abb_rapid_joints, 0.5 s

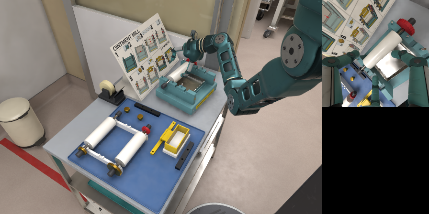R joints 16 24 87 52 -67 118, 638 -30 185, 43 19 -88, -64 -62 -45, 87, tips 0 -52 152, 45 26 152, -45 26 152. Torso joints 780. Base. Camera -151 412 825, 64 -27 -72, -39 -92 0
MoveAbsJ [15.9,24.0,86.6,52.4,-66.5,117.5], vmax, fine, tool0;
g_MoveTo 87.3;
Set_thumb [0.0,-51.9,152.4];
Set_index [45.1,26.0,152.3];
Set_middle [-45.0,26.0,151.9];
Set_torso [780.1];
Set_base [0.0,0.0,0.0];

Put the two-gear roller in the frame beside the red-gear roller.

MoveAbsJ [6.8,22.8,89.8,57.2,-75.1,91.2], vmax, fine, tool0;
g_MoveTo 87.6;
Set_thumb [0.0,-51.9,152.3];
Set_index [45.0,26.1,152.1];
Set_middle [-44.8,26.0,151.9];
Set_base [-0.1,0.0,0.0];
